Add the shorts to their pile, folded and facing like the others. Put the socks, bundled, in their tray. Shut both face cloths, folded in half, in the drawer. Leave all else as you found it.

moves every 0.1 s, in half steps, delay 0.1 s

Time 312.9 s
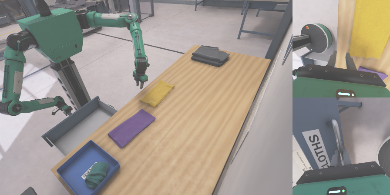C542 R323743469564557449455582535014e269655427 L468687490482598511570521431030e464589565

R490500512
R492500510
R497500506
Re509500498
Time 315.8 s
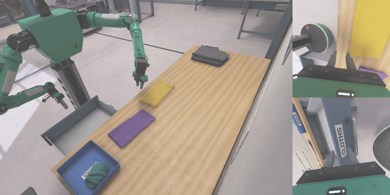C542 R318710474557568453448573543043e257641417 L468687489482598511570521431030e464589564

R554448464509500510500e514458465 L496496487495500494500
R560452462509502510500e520460466 L498496486496500496500
R563454459509502510500e526460466 L497496484494500497500
R564456458509502510500e529460466 L497496484493500495500
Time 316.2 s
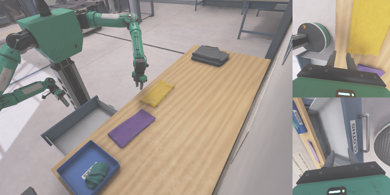C542 R330699466550576458442566549043e261632410 L468686486485599508570516431033e463589563

R564456458510500508500e531456469 L497494484495500494500
R566458456510500508500 L497494484496500496503
R567464455509502510500 L497496481496500496500
R569468457509502510500 L497498479496500496500
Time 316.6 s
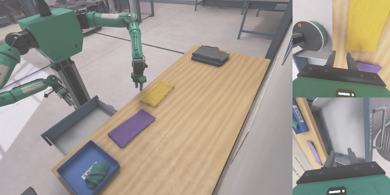C542 R347690455543583464438556555043e268623403 L467686481489599504571510430036e463588561

R570476455508500509500 L494500476495500494500
R570486455508500509500 L494502473493500493500
R570492452508502509500e545474484 L492502470493500493500
R572496451508502506500e546474485 L493502469493498493503
